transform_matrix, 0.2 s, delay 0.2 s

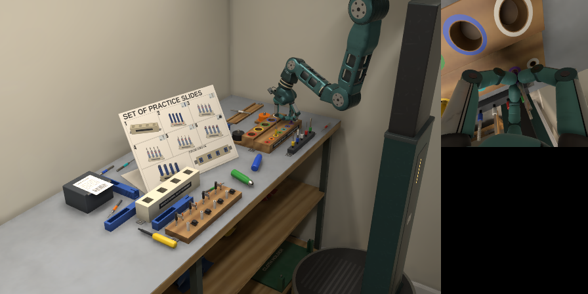R 392 -85 58, -17 -19 -97, -74 -63 25, 7, tips 0 -5 139, 13 7 138, -14 8 137. Base. Camera -468 1647 922, 51 -72 -46, -82 -57 -2
matrix: 0.654 -0.738 -0.167 0.392 -0.755 -0.626 -0.193 -0.085 0.038 0.252 -0.967 0.058; gripper: 0.007; thumb: 0.000 -0.005 0.139; index: 0.013 0.007 0.138; middle: -0.014 0.008 0.137
base: 0.000 0.000 0.000

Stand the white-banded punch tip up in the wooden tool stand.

gripper: 0.024; thumb: 0.000 -0.019 0.137; index: 0.017 0.010 0.137; middle: -0.019 0.011 0.137
